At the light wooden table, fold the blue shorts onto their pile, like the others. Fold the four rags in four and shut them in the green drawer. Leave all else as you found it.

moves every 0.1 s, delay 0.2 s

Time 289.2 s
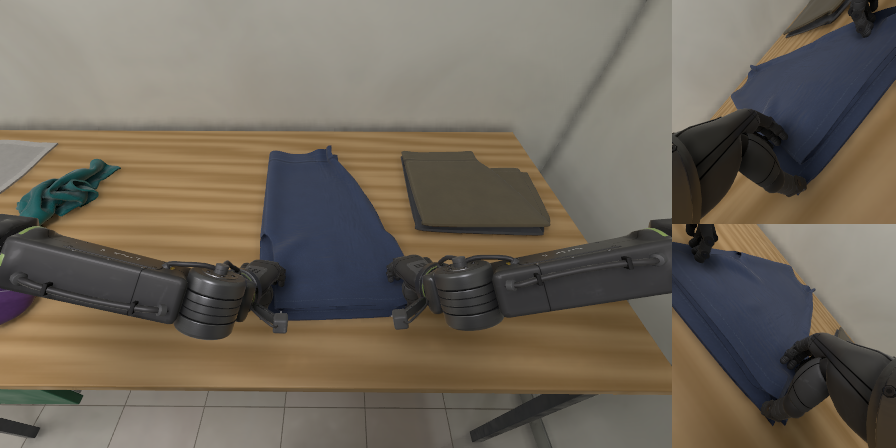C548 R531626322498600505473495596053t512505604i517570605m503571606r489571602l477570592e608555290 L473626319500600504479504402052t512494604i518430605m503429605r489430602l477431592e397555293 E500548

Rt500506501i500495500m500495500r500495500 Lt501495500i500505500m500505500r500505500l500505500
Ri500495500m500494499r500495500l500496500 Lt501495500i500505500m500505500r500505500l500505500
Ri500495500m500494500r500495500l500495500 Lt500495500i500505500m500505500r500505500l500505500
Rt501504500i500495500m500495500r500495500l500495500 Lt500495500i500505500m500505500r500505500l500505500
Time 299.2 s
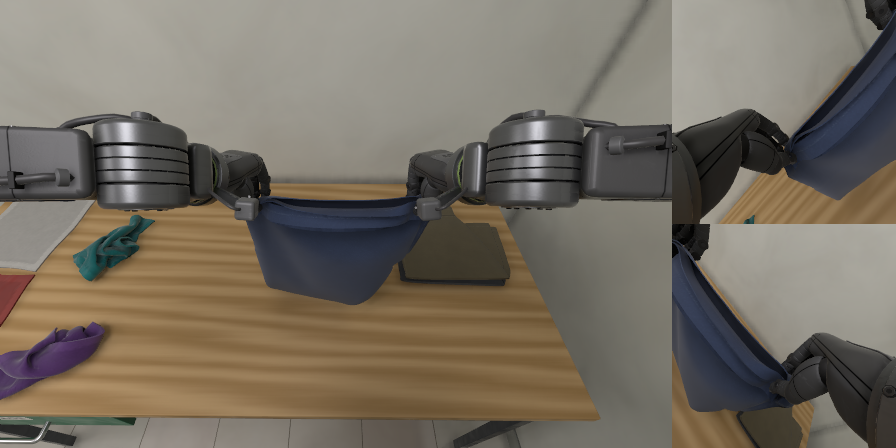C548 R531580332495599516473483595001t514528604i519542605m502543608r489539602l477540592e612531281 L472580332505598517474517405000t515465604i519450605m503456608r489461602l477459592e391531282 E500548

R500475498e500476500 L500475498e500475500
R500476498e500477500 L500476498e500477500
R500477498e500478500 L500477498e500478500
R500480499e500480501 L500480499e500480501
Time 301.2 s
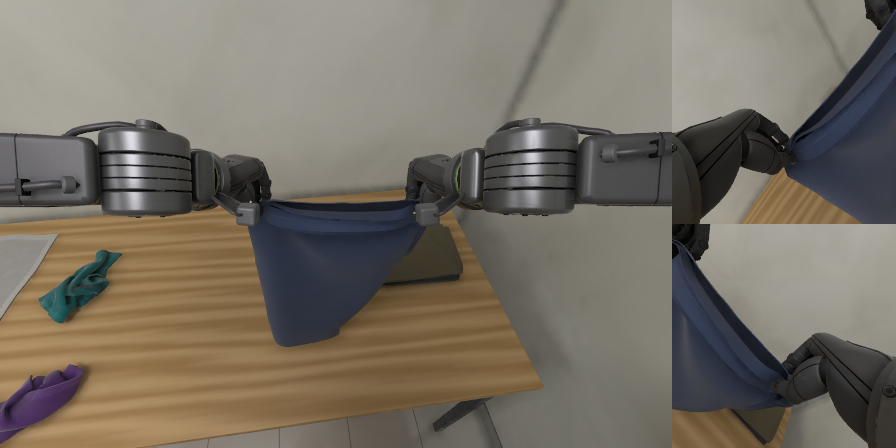C548 R531582332495599516473483595001t513529604i519542605m502543608r489539602l477540592e612531281 L473582332505598517474517405000t515465604i519450605m503456607r489461602l477459592e391532282 E500548

Rt506541475 L498499498 B490496428
B491496434
B493497444
B495497457
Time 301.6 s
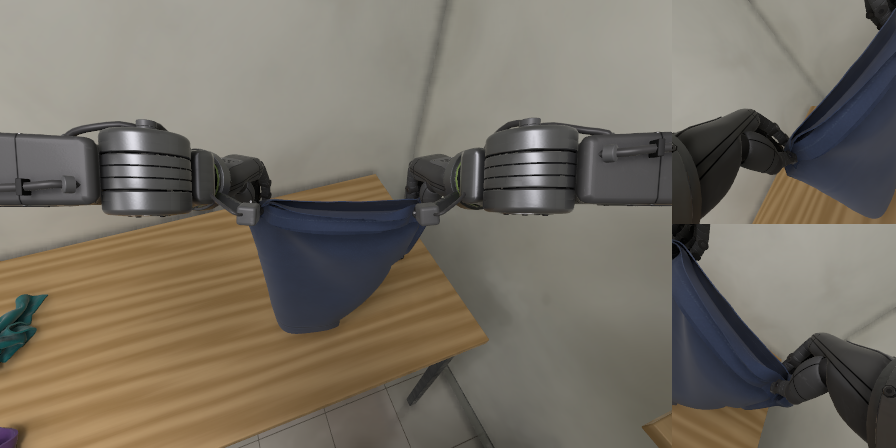C548 R531582332495599516473483595001t513529604i519541605m503543608r489539602l477540592e611531281 L472582332505598517474517405000t515465604i519450605m503456607r489461602l477459592e391532282 E500548

R499499499 B496498471
B498499487
hold
hold
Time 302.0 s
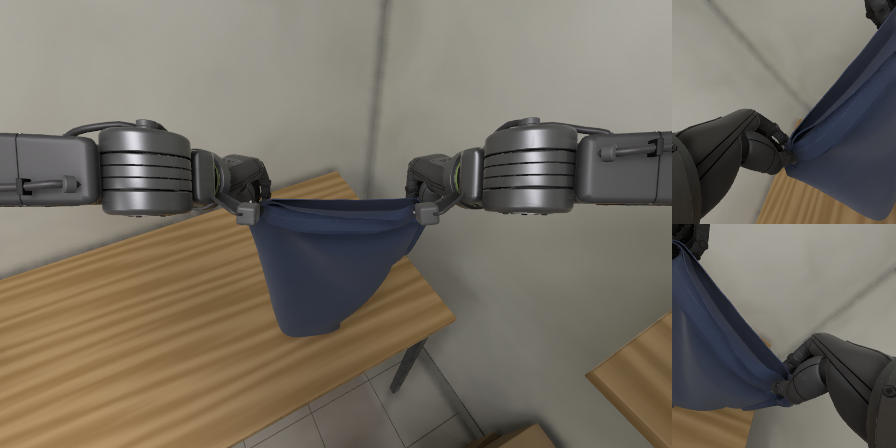C548 R530582332495599516473483595001t513529604i519541605m503543608r489539602l477540592e611532281 L472582333504599517474517405000t516465604i519450605m503456607r489461602l477459592e391532283 E500548

hold
hold
hold
hold
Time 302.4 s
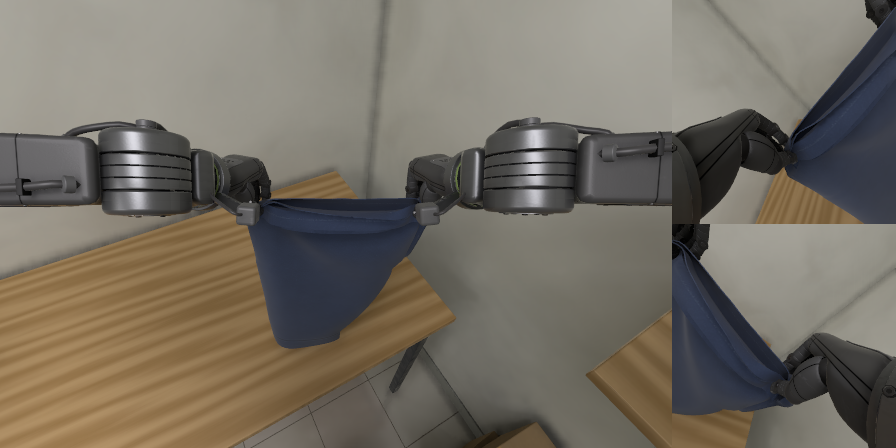C548 R531581332495599516473483595001t513529604i519541605m503543608r489539602l477540592e612531281 L472582332505598517474517405000t516465604i519450605m503456607r489461602l477459592e392532282 E500548

E496504
E484519
E470536
E465543
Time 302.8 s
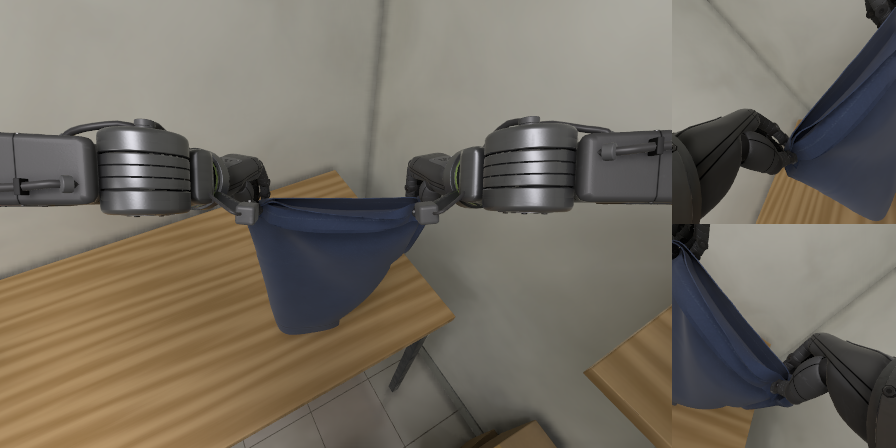C549 R529581333495599516471483594001t513529604i519541605m503543608r489539602l477540592e611531283 L471581332504598517476517405000t516465604i519450605m503456607r489461602l477459592e390531281 E499549

E474533
hold
hold
hold
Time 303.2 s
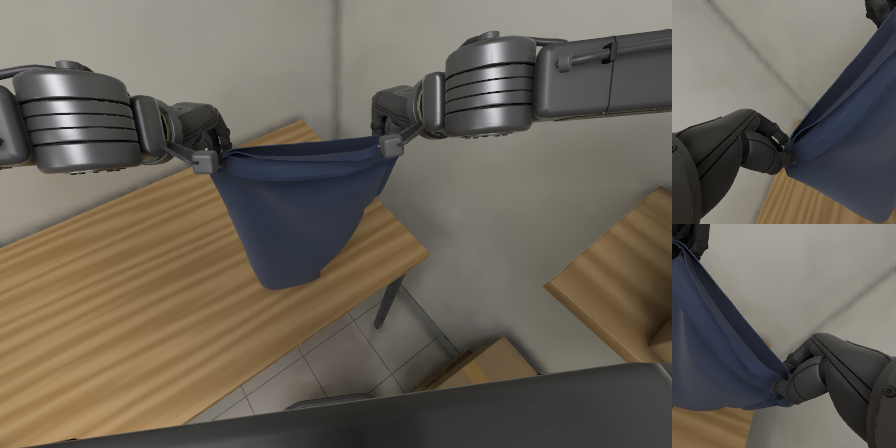C557 R517579338493599516461483590001t513529604i519541605m503543608r489539602l477540592e604529298 L459579330502598517487517402000t516465604i519450605m503456607r489461602l477459592e385529270 E492558

hold
hold
hold
hold
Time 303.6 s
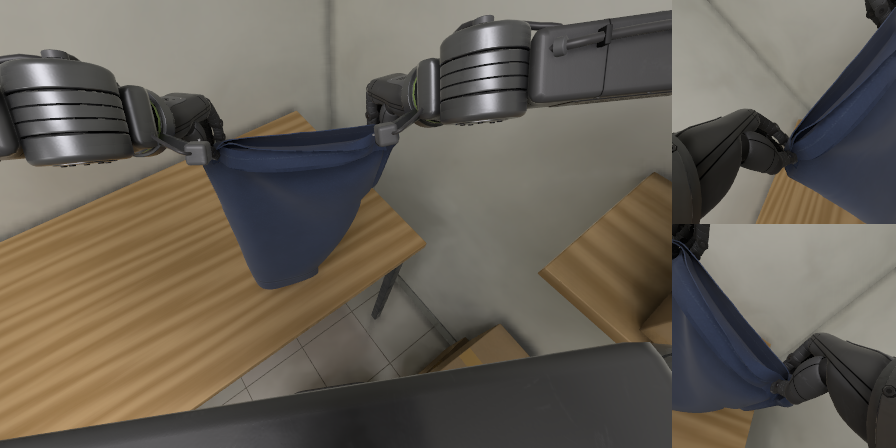C558 R516578338493599516460483590001t513529604i519541605m503543608r489539602l477540592e604528298 L459579330502598517488517402000t516465604i519450605m503456607r489461602l477459592e385529269 E492558

hold
hold
hold
hold
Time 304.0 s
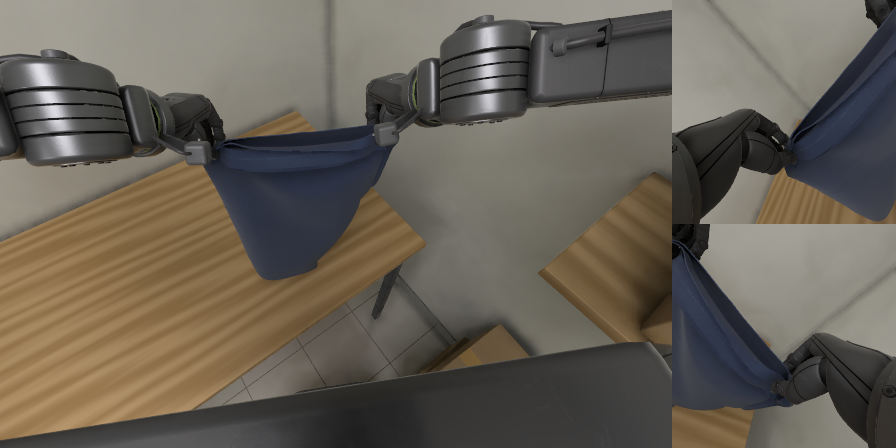C558 R516578338493599516460483590001t513529604i519541605m503543608r489539602l477540592e604528298 L459579330502598517488517402000t516465604i519450605m503456607r489461602l477459592e385529269 E492558

hold
hold
hold
hold
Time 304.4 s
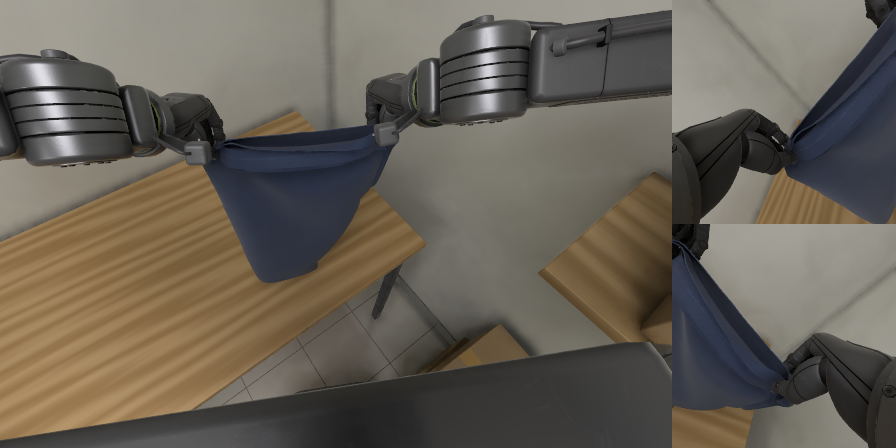C558 R516578338493599516460483590001t513529604i519541605m503543608r489539602l477540592e604528298 L459579330502598517488517402000t516465604i519450605m503456607r489461602l477459592e385529269 E492558

hold
hold
hold
hold
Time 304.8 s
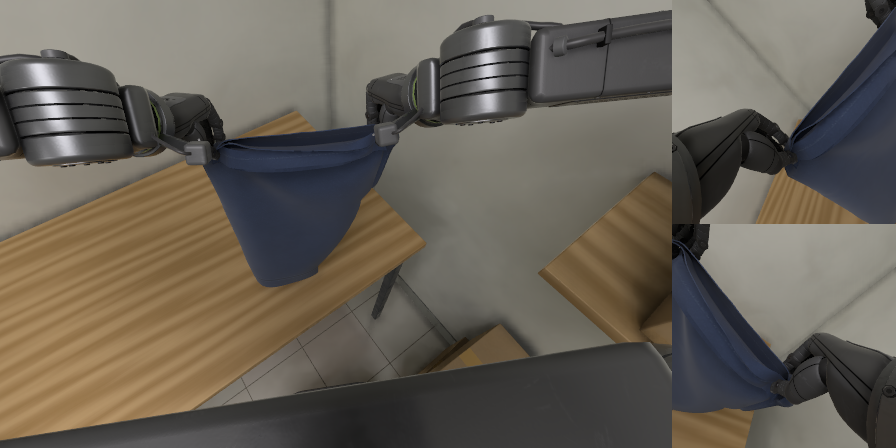C558 R516578338493599516460483590001t513529604i519541605m503543608r489539602l477540592e604528298 L459579330502598517488517402000t516465604i519450605m503456607r489461602l477459592e385529269 E492558

hold
hold
hold
hold
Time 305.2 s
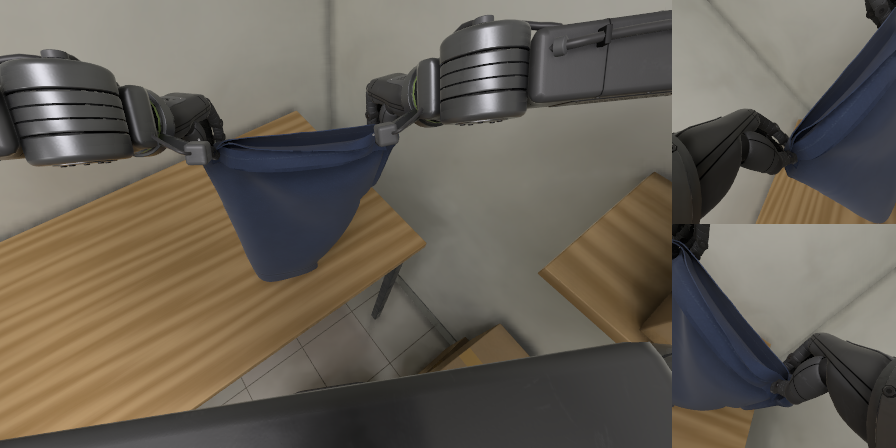C558 R516578338493599516460483590001t513529604i519541605m503543608r489539602l477540592e604528298 L459579330502598517488517402000t516465604i519450605m503456607r489461602l477459592e385529269 E492558

hold
E491498
E469492
E438483
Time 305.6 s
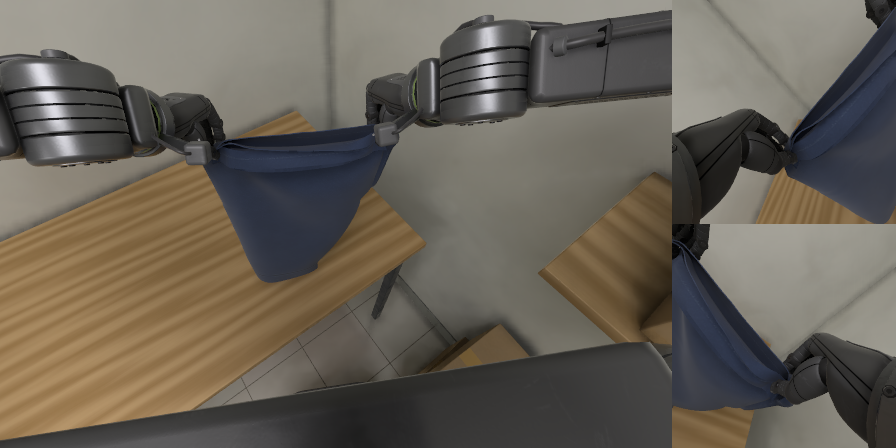C558 R516578338493599516460483590001t513529604i519541605m503543608r489539602l477540592e603528299 L458579330502598517488517402000t516465604i519450605m503456607r489461602l477459592e385529268 E492558

E404474
E375466
E356461
E349459
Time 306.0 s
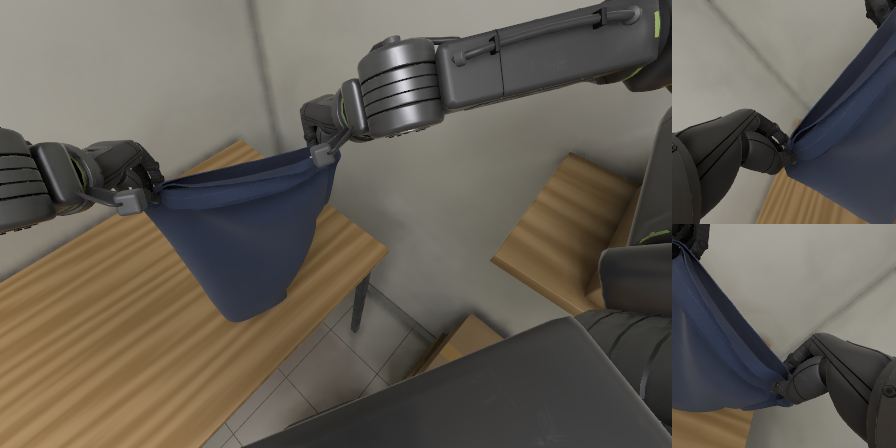C553 R481580336488599512433483572001t513529604i519541605m503543608r489539602l477540592e576530327 L429580309496598517521517404000t516465604i519450605m503456607r489461602l477459592e380530227 E473553

E355461
E372466
E401474
E437483
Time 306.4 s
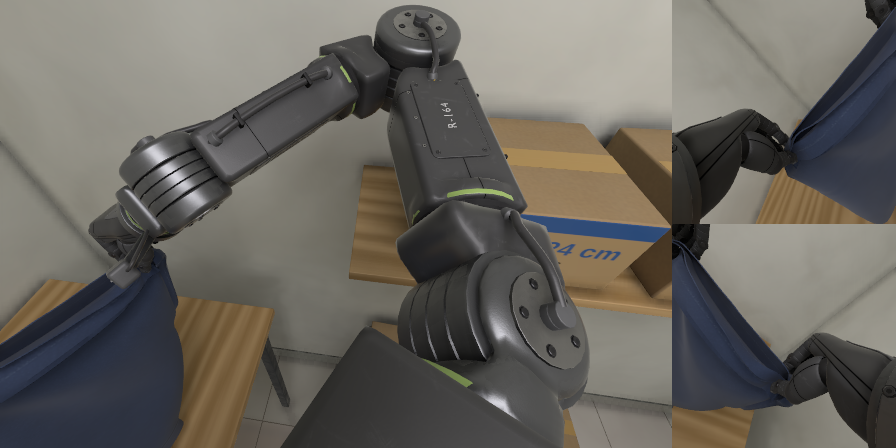C543 R425583303483599503403483520001t513529604i519542605m503543608r489539602l477540592e508533351 L398583251487598512572517433000t516465604i519450605m503456607r489461602l477459592e405533156 E438543

hold
hold
hold
hold
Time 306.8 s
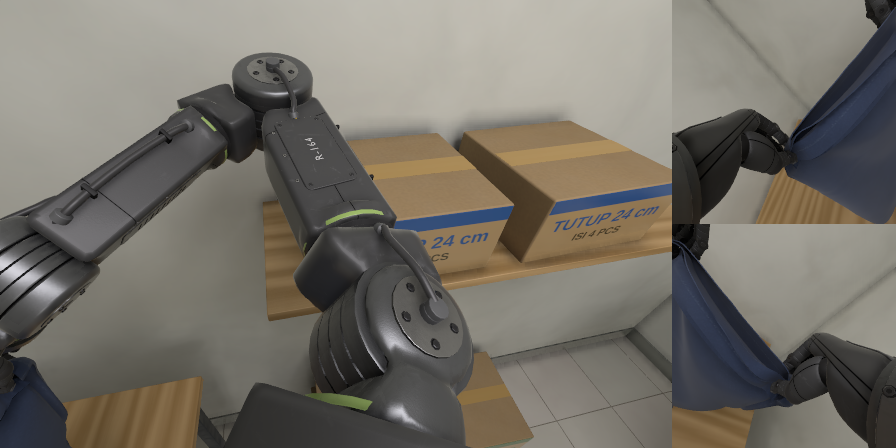C540 R411584284483599500401483499001t513529604i519542605m503543608r489539602l477540592e482534349 L396585228485598509585517450000t516465604i519450605m503456607r489461602l477459592e423535137 E425540

hold
hold
hold
B504506499
B512518496
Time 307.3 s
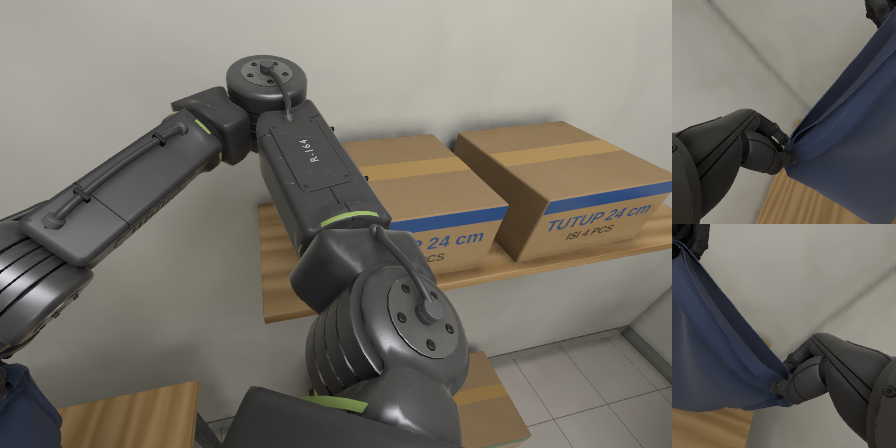C540 R411584284483599500401483498001t513529604i519542605m503543608r489539602l477540592e481534349 L396585228485598509585517451000t516465604i519450605m503456607r489461602l477459592e423535136 E425540

B521530494
B524535493
B521531494
B512519496
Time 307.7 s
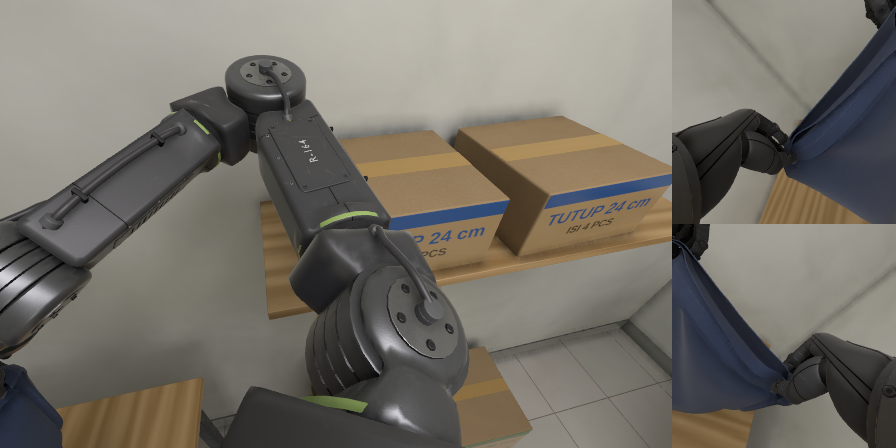C540 R410584283482598499402482498001t513529604i519542605m503543608r489539602l477540592e476534345 L395584227484598508585518451000t516465604i519450605m503456607r489461602l477459592e419535132 E425540

hold
hold
hold
hold
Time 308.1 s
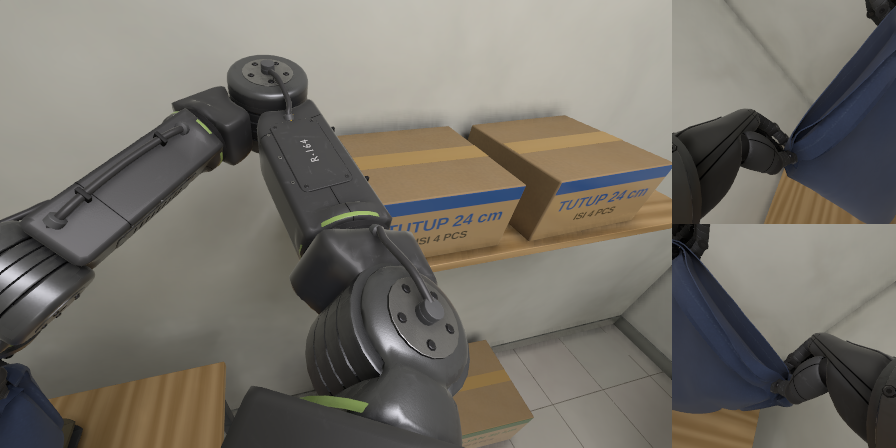C539 R413585285483599500401483498001t513529604i519542605m503543608r489539602l477540592e486535353 L398585229486599509585517451000t516465604i519450605m503456607r489461602l477459592e427534140 E425540

hold
hold
hold
hold
